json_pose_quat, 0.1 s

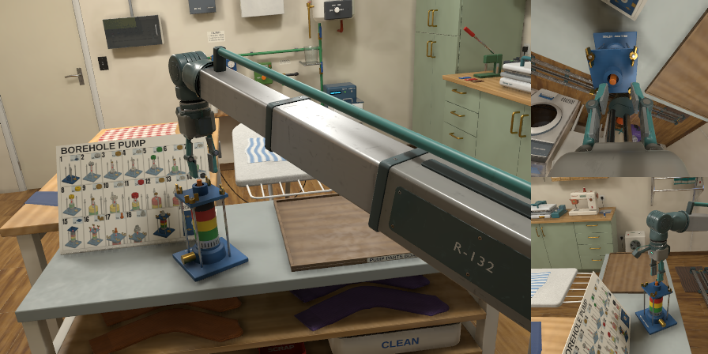R 809 440 243, 0 0 -100, 46 -89 0, 37. Camera -205 356 581, 94 -5 -35, -9 -99 -8
{"arm": {"position": [0.809, 0.440, 0.243], "rotation": [0.001, 0.971, 0.239, -0.001], "gripper": 0.037}}

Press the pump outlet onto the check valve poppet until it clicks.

{"arm": {"position": [0.807, 0.382, 0.252]}}
